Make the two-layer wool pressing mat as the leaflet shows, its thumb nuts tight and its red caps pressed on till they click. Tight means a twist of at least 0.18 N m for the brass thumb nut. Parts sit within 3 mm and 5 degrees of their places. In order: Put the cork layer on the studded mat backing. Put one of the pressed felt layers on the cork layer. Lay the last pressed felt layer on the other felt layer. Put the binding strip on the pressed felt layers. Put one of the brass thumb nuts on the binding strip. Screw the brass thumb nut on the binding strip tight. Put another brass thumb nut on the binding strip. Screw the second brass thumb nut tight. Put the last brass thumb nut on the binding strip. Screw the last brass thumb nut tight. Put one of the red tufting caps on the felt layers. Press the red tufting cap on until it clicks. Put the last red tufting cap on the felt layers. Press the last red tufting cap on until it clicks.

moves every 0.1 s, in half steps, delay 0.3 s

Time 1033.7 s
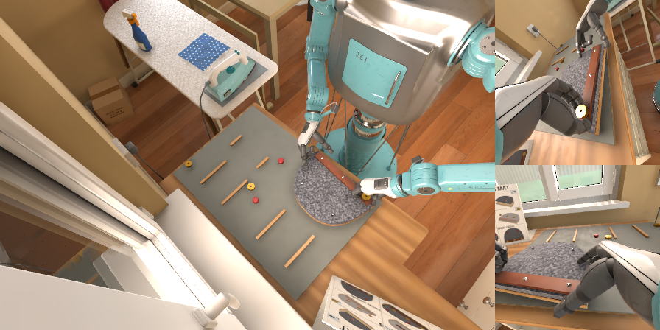C561 R536746386538569438414502449067t515488623i516596626m506544575e545724501 L572743347500600500598500480035t515478624i524429625m506428625e660665331

Ri496497500
Ri496498499
hold
Ri496499499
Ri495498500
hold
hold
Ri496497500
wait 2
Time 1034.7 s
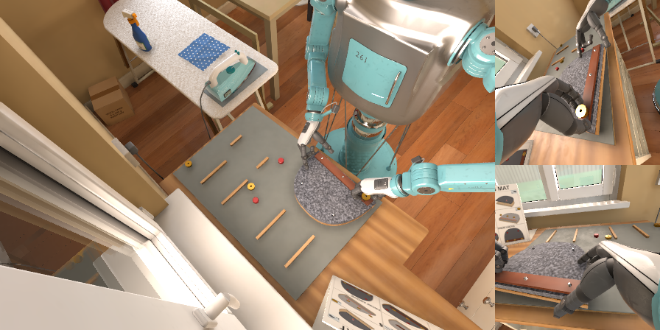C561 R536746386538569438414502449067t515488623i515597626m506544575e545724501 L572743347500600500598500480035t515478624i524429625m506428625e660665331

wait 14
Ri496496500
hold
hold
hold
hold
hold
hold
Ri496495501
hold
hold
hold
Ri497497500
Ri496498499
Ri496499499
hold
hold
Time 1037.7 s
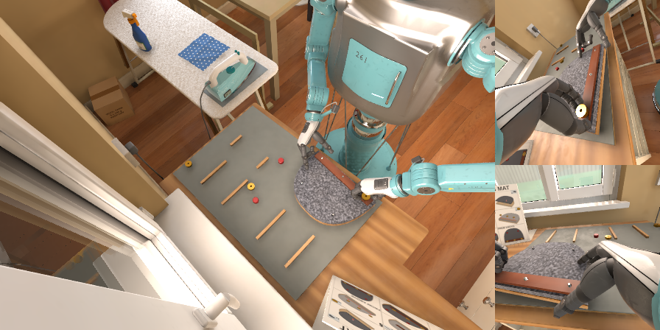C561 R536746386538569438414502449067t515488623i516596626m506544575e545724501 L572743347500600500598500480035t515478624i524429625m506428625e660665331

hold
Ri496497500
hold
Ri496496500
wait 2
Ri496495501
hold
Ri496494501
hold
Ri496495500
hold
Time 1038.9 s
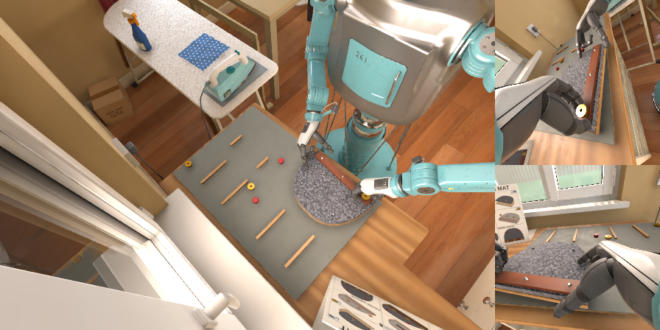C561 R536746386538569438414502449067t515488623i516597626m506544575e545724501 L572743347500600500598500480035t515478624i524429625m506428625e660665331

Ri496496500
hold
hold
hold
hold
hold
hold
hold
hold
hold
hold
Ri496497500
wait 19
L496502502
L495502502t500497500i500502500m500503500
L495502502t500491500i500507500m500509500
Lt500488500i500511500m500512500
Lt500496499i500501500m500502499
Lt501486495i499505498m500505497
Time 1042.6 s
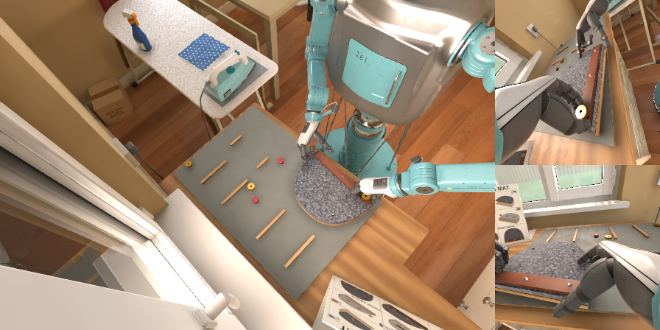C561 R536746386538569438414502449067t515488623i516596626m506544575e545724501 L571743348500600500598500480031t515476624i524430625m506430625e659665331

Lt503473489i498511496m499511494
Lt503470488i498513496m499514494
Lt503477491i498511496m500511495
Lt503474490i498512496m500512495
Lt504470487i498514495m500514494
L497500499500502500500t503476491i499510497m500511496
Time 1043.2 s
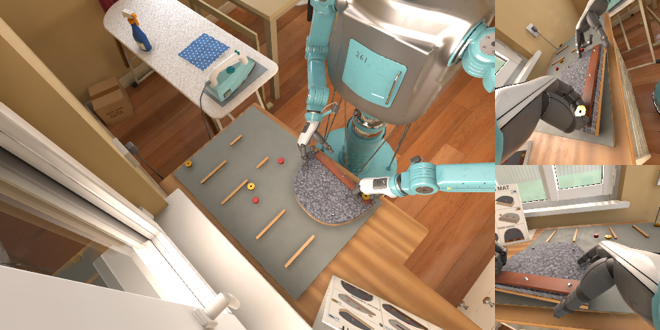C561 R536746386538569438414502449067t515488623i516596626m506544575e545724501 L571743348500600500598500480018t515469624i523436625m506436624e659665331

L497500499500512500500t503475490i498511496m500511495
L497498499500522500500t503472488i498513495m499513494
L497500499500526500500t503469486i498514495m499515493
L498498501500526500500i498515495m500514494
L498498501500518500500t501469486
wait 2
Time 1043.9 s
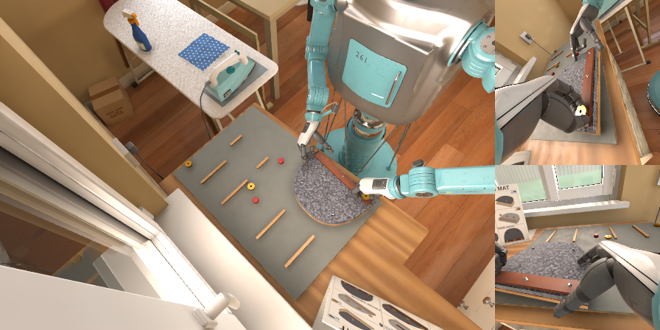C561 R536746386538569438414502449067t515488623i516596626m506544575e545724501 L571743348500600500595500468017t517469624i524436625m505437624e658665330

hold
hold
hold
Lt499469486
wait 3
Lt498469486
hold
hold
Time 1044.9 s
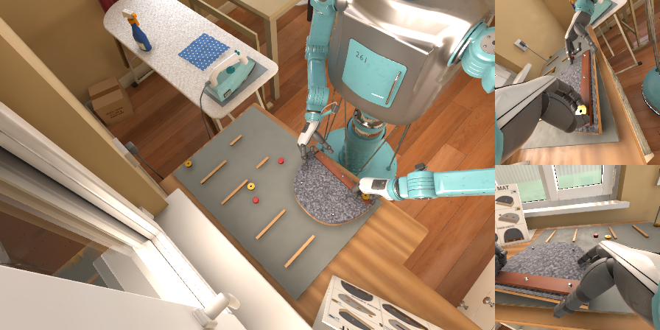C561 R536746386538569438414502449067t515488623i516596626m506544575e545724501 L571743348500600500592500461017t518469624i524436625m506437624e657665330

hold
hold
hold
Lt498470487
hold
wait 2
